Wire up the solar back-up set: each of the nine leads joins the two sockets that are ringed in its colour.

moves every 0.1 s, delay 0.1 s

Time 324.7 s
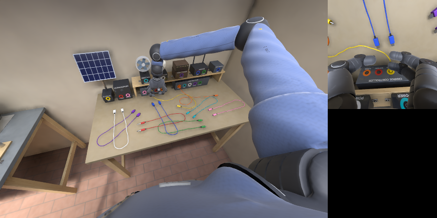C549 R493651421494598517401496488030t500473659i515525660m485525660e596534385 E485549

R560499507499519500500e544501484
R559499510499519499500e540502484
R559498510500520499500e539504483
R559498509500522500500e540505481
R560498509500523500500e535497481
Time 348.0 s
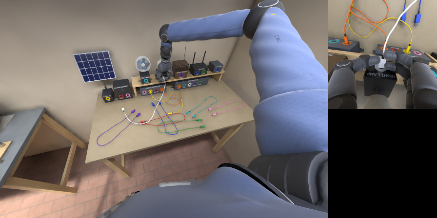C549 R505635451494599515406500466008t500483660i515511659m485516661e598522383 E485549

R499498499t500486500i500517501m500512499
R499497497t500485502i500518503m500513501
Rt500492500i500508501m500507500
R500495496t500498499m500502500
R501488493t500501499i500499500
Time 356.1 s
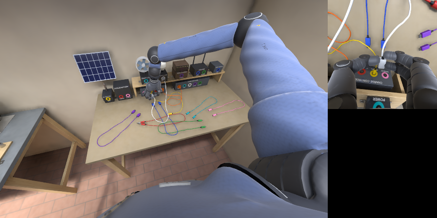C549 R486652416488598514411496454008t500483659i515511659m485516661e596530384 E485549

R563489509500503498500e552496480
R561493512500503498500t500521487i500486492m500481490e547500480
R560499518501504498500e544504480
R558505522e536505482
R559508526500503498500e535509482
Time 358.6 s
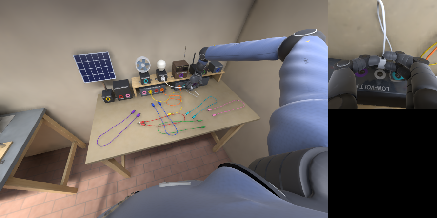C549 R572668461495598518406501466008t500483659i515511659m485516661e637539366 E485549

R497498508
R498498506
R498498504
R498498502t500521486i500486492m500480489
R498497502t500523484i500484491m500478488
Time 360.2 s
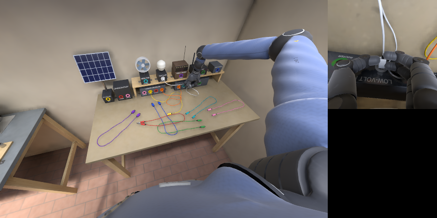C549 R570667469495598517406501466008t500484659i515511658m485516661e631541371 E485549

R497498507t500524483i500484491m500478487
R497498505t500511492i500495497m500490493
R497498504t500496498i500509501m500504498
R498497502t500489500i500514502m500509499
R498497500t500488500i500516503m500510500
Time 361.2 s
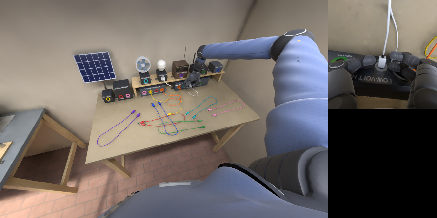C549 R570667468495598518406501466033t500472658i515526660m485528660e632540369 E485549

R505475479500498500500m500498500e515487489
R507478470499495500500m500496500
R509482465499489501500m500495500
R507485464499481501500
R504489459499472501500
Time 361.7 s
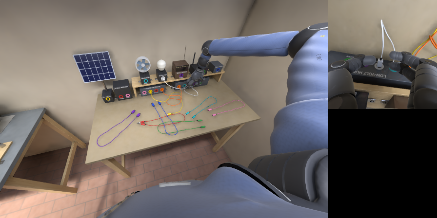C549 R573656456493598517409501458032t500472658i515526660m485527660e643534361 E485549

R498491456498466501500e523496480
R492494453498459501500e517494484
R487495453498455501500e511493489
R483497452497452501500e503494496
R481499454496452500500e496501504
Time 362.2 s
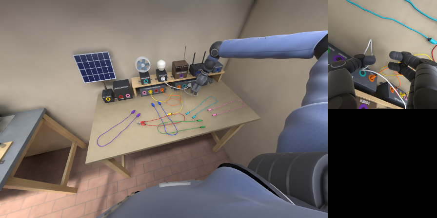C549 R571653432483598507455499411031t500472658i515526660m485525660e655531350 E485549

R479501455496453500500e493507508
R479503457497456500500e488501511
R479508458497459499500
R480513460497464499500
R483518465498471499500
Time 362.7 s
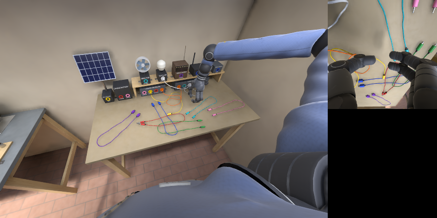C549 R561654408486598488538494408031t500472658i515526660m485525660e651530353 E485549

R487521472498478499500
R491521479499486500500e489505510
R493518485499494500500
R496510491500498500500
hold
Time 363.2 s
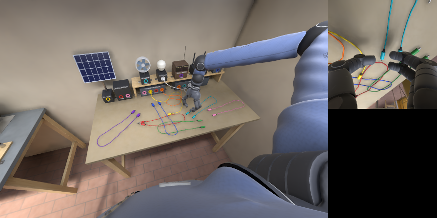C549 R555665395492598482567492427031t500472658i515526660m485525660e644532360 E485549

hold
R499498499
hold
hold
R500498499
hold
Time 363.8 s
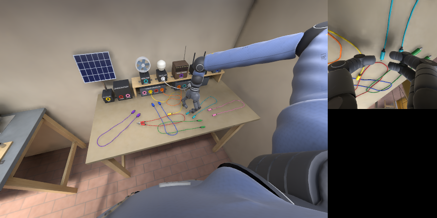C549 R555667394492598481568491427031t500472658i515526660m485525660e644532360 E485549

R500498499
hold
hold
R499504497t500502501i500496500m500496500
R499511495500499500500t500504501i500495500m500495500
R499515495t500504500i500495500m500495500
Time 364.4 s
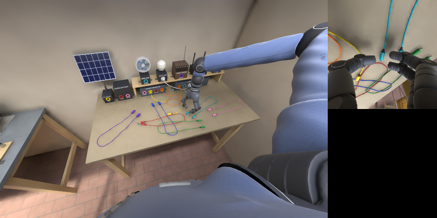C549 R555668393492598481568491427028t500473659i515524660m485524660e644533360 E485549

R499515497t500504500e497516503
R500513498500500499500t500500499i500498499m500498499e500518502
R500511498t500506496i500494497m500494497e501517501
R499507499t500500499i500498499m500498499
R499504499t500506497i500495498m500495498
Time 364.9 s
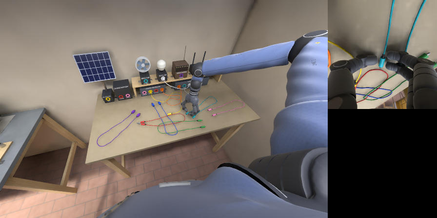C549 R555676392493598481569491428017t500479657i515518659m485518659e644539361 E485549

Rt500499502i500502501m500503501
Ri500503502
Ri500504503
Rt500498502i500504503
Rt500503502i500498502m500497501
Rt500505501i500497501
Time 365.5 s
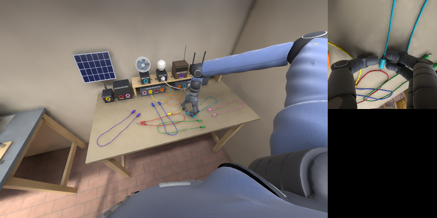C549 R555676393493598481569491428016t500480657i515518659m485519659e644540361 E485549

Ri500496501m500496501
Rt500504500i500496500m500495500
Rt500503498i500497499m500496498
Rt500512493i500490496m500489494
Rt500520486i500483491m500483489
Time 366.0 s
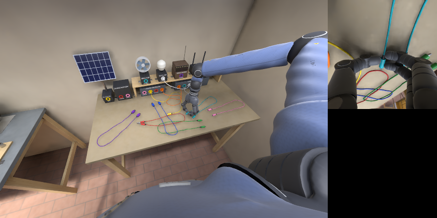C549 R555676393493598481568491428007t500485658i515515659m485515660e644540361 E485549

hold
Rt500518488i500486493m500484491
Rt500516490i500488494m500485492
Rt500514491i500489495m500487493
Rt500512493i500491496m500488495
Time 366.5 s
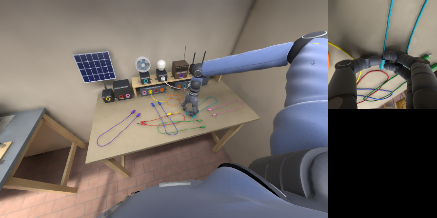C549 R555676393493598481569491428004t500487658i515512658m485514659e644540361 E485549

Rt500511493m500489495
Rt500510494i500493497m500490496
Rt500509495
Ri500494498m500491496
Rt500508496m500492497
R499498499t500510494i500493497m500490495
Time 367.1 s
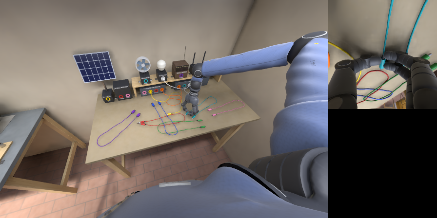C549 R555676393493598481569491428004t500486658i515512659m485514660e644540361 E485549

R500493500t500518488i500486493m500484491
R500485501t500521485i500483490m500481489
R500475503500501500500t500519488i500486492m500483491
R500469504500503500500t500518488
R500467505500509500500
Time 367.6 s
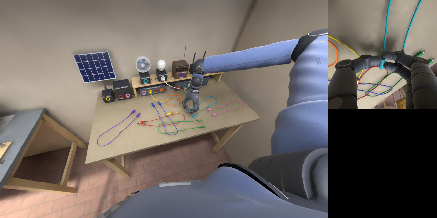C549 R555671394493598481568491427004t500487658i515511659m485514660e645538360 E485549

R501468507501517500500
R503473515501526500500e514495488
R504477524501532500500t500521485i500484491m500481489e511497490
R506484532502539499500t500523483i500482489m500479487e509501492
R506491537502544499500t500525481i500480488m500477486e506506495
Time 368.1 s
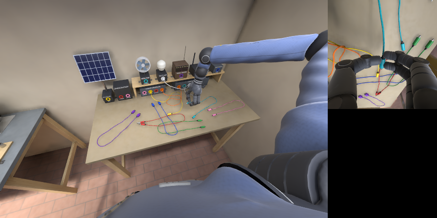C549 R556656402487598487536492407004t500487659i515511659m485514661e651534354 E485549

R506493539502547499500e503507498
R506494538502548498500e500506501
R505494538502548497500e494504506
R505494538502546497500e489503510
R505494539502543497500e485502513
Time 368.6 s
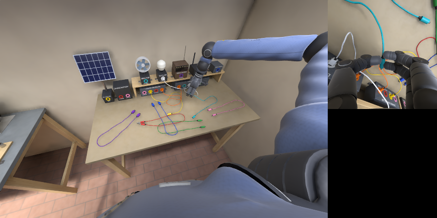C549 R560652426487599504444496417003t500487659i515511659m485514661e651536354 E485549

R504495537501539497500e481502516
R501498534501532498500e479503517
R497501532501524498500
R493507534501515498500
R490513537501508499500
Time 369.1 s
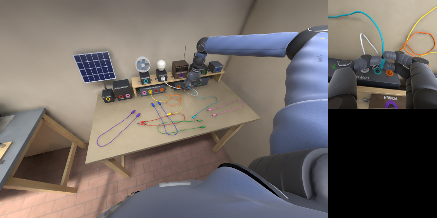C549 R561652446495599510407499464003t500487659i515511659m485514661e641536363 E485549

R491521531
R493527520e477513515
R496525510
R499518502
R500510498
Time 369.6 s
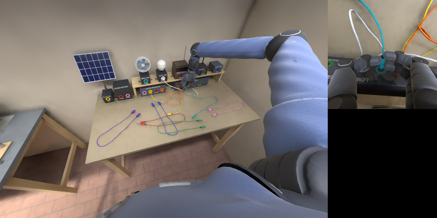C549 R558665458496599510405500468003t500487659i515511659m485514661e629542371 E485549

R499505498t500523483i500482490m500479487
R499503498t500520486i500485492m500481489
Rt500519487i500486492m500482490
hold
hold
hold
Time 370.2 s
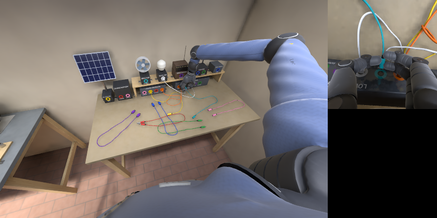C549 R558668458496599511405500468003t500487659i515511659m485514661e629544371 E485549

hold
R499497498
hold
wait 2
R500497499498501499500
R499495500497502498500
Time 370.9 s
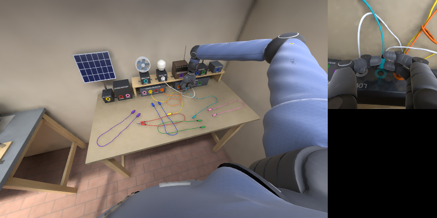C549 R558667458496599511405500468003t500487659i515511659m485514661e629544371 E485549

R498496503498501499500
R497498505
R498499505
R498498504
R498498504
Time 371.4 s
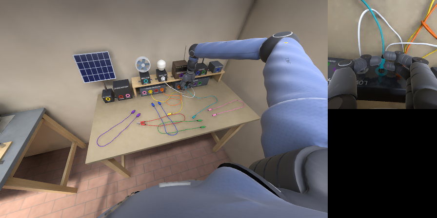C549 R558667461497600508405500469003t500486659i515511659m485514661e625543373 E485549

R497498505
R497498506
R498498507t500522484i500484490m500480488
R497499508500500500500t500524482i500482489m500478486
R497499508t500526480i500480487m500476485
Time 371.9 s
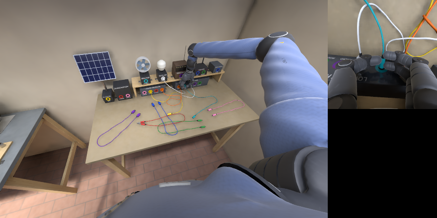C549 R557667464498600508405500470003t500487659i515511659m485514661e622544376 E485549

hold
R498498505
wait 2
R499498504t500523483i500482489m500479487
R499498502t500509491i500496495m500492493
R499498501t500491498i500511500m500508498
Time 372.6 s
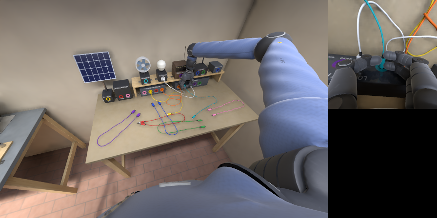C549 R557667465498600508405500470003t500487659i515511660m485514661e620544377 E485549

R500499500t500483501i500517501m500514499
R500498498t500481502i500519502m500516500
Rt500480504i500511501
R502500497t500484503i500504500
R501498497t500489502m500501500
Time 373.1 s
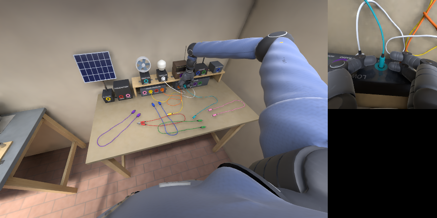C549 R557666464498600508405501470034t500472658i515529660m485528660e621544375 E485549

R503490494t500492502i500499500m500498501
R504481488t500495501m500498500
R506474475t500502500e521488488
R507474462500502500500t500507499e530487482
R502477451500505501500t500508499e532492480
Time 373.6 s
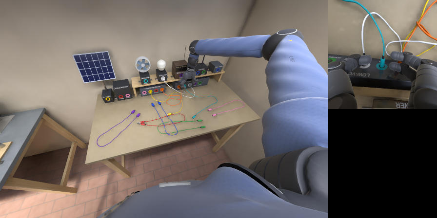C549 R559660458498600508405500470044t500462659i515528660m485529660e627540371 E485549

R491482446500506501500e526496483
R473488450500508501500e509501494
R456493456500510501500e492500505
R445497464500511501500
R442498468500511501500
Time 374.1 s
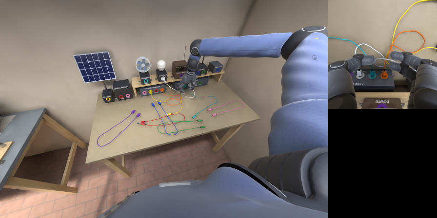C549 R552652436497599511402499481036t500470659i515528660m485528660e637537366 E485549

R442498468500512501500e469502519
R441498468501512502500e461488520
R441498469501513502500e457484520
R442498470501513501500e456496520
R442499470501513501500e450490519
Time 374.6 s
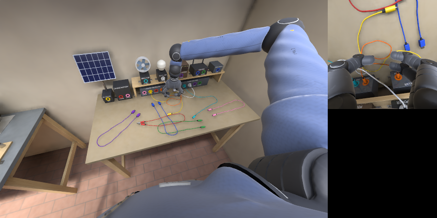C549 R518651416498599513400497506036t500470659i515528660m485528660e617532376 E485549

R442499470501513501500e446483517
R442497469502512501500e443492516
R442498469502512501500e444500514
R442499469501511501500e442503512
R443502469501511501500e439505509
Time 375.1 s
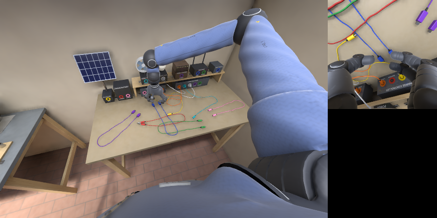C549 R487651401500599517405495530036t500470659i515528660m485528660e587528386 E485549

R444507471501510501500
R447514473501508500500e441513505
R457521477501506500500e442500500
R469525483501505500500e455501498
R479523488
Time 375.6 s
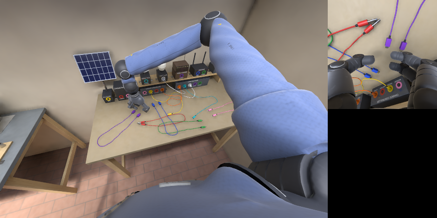C549 R459658386503598518411495545036t500470659i515528660m485528660e553529389 E485549

R487518492501501501500
R494510496
hold
hold
R499499498
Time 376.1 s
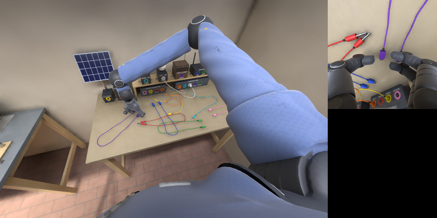C549 R453666383503598519412494548036t500470659i515528660m485528660e544533389 E485549

hold
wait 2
R500499499
hold
hold
R499499499
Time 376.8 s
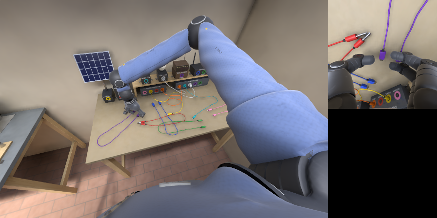C549 R453666383503598519412494548036t500470659i515528660m485528660e544534389 E485549

hold
R499503500500501500500t500504500i500495500m500495500
R498508501500504500500
R498513501500505500500i500495500
R498515500500504499500t500503500i500496500m500496500
R499514499t500503500
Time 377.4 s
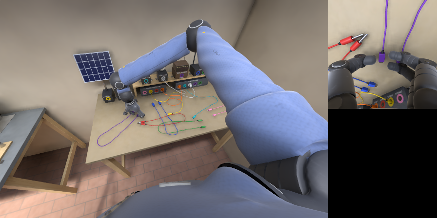C549 R452671384504598519415494552028t500474659i515523660m485524660e543537389 E485549

R499512499t500503500e497508500
R500510499t500501499i500498499
R500506499t500505497i500494498m500495498
R499502499t500501499i500498499m500499499
Rt500505498i500497499m500496498
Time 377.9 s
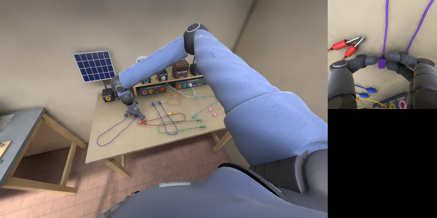C549 R452675384505598519415494553019t500478657i515519659m485520659e541540389 E485549

Rt500499502i500504502m500502501
R500500499500500500500
Ri500505503
Rt500504501i500498502m500496501
Rm500496501
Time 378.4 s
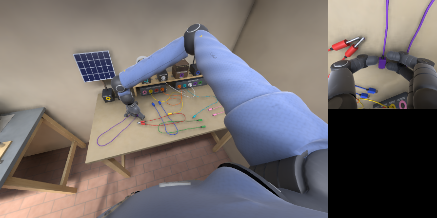C549 R452675384505598518415494553018t500479658i515519658m485521659e541540389 E485549

Rt500505500m500496500
Rt500499500i500496501m500500499
R500501498500500500500i500496501
hold
Rt500504498i500499500m500496499
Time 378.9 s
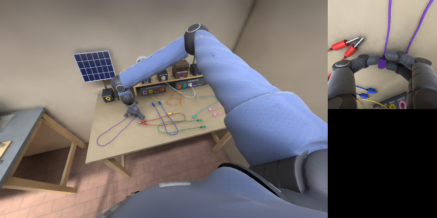C549 R452675384504598518416494553013t500481658i515514659m485519660e541540389 E485549

Rt500514492i500492496m500488495
Rt500523485i500484491m500481490
Rt500524483i500482489m500479488
Rt500524483i500482490
Rm500479489
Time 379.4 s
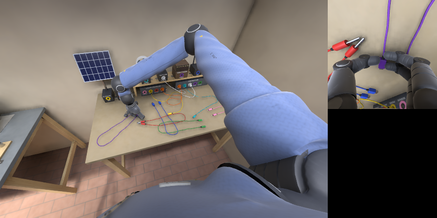C549 R452675384505598518416494553009t500483658i515512658m485517659e541540389 E485549

Rt500524484i500484491
Rt500523485m500480490
Rt500522485i500485492
Rt500521486m500481491
Rt500520487i500486493
Rm500482491
Rt500519488i500487493m500482492
Rm500483492
hold
R501497500t500524484i500483491m500479489
R504491501t500525483i500482490m500478488
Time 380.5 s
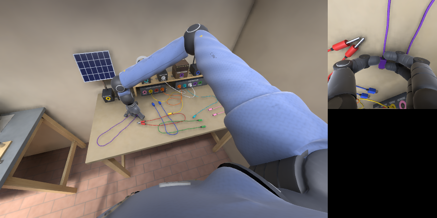C549 R452675384505598518416494553008t500484658i515512658m485517659e541540389 E485549

R508481502t500524483i500483490
R512473503t500521486i500485492m500480490
R519466506500498500500t500519488i500487494m500482492e526477500
R526462510500496499500e533472499
R536464514500495499500i500487493e544474498
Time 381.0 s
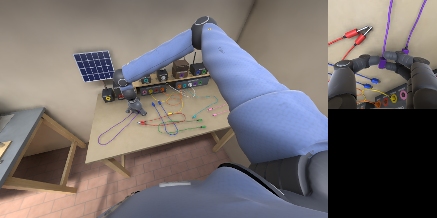C549 R459665386504598518415494552008t500484659i515512659m485517660e550533389 E485549

R545471517499493499500t500522485i500484491m500480490e555481497
R553480520499492499500t500524483i500482490m500478488e563487495
R556489522499491499500t500526480i500481488m500476486e561491492
R557496521500490499500e561497490
R558497522500489499500e563499487
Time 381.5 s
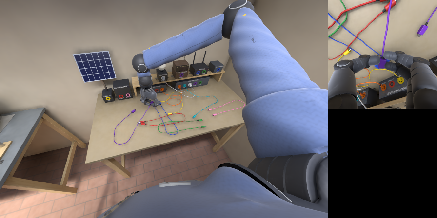C549 R484652396502598518408495540008t500484659i515511659m485517660e579522386 E485549

R557498522500489498500e562501485
R558499522500489498500e561502482
R558498522500489499500e557504480
R558498522500488498500e556505478
R558498522500488498500e553505476
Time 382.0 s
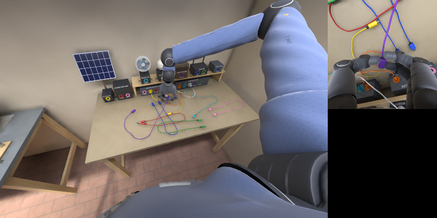C549 R515651409500598518402497520008t500484659i515511659m485517660e612521377 E485549

R557498522500488499500e550504474
R557498521500488499500e548505473
R557498521500488498500
R557498522501488498500e544519473
R557498522501489499500
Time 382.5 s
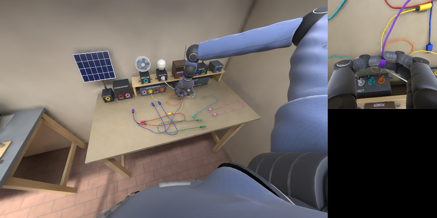C549 R547651421498598517400498496008t500484659i515511659m485517660e638524363 E485549

R559499521500489499500
R558497522500490499500
R555500525501491498500e521507482
R551506529501491498500e512504489
R538515534501492499500e499507502
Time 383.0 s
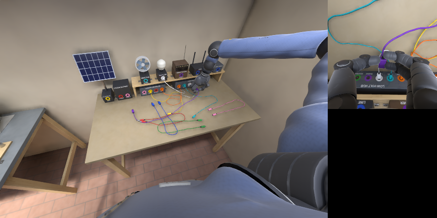C549 R579652435496598517403500476008t500484659i515511659m485517660e656531349 E485549

R520524540501494499500e484510517
R502527541501496499500
R491524537
R489516531
R490506525
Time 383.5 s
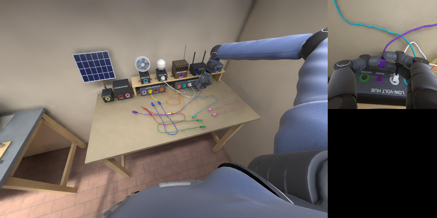C549 R589663453495599516406500466008t500484659i515511658m485517660e648535357 E485549

R493500516
Rt500525482i500482490m500477488
R498498500t500522484i500485491m500480489
Rt500520487i500487493m500482491
hold
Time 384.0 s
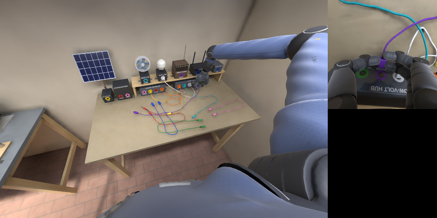C549 R586666463495598517406501467008t500484659i515511658m485516660e642536362 E485549

hold
hold
R498497499
hold
hold
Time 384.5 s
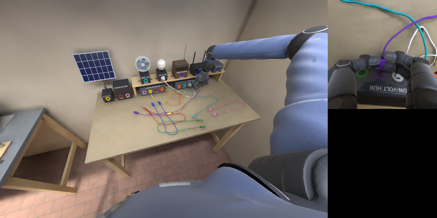C549 R586666463495598517406501467008t500484659i515511659m485516660e641536362 E485549

hold
R498498503500499501500
R498497507
R497497509500499501500e489501508
R497498508
R497498506
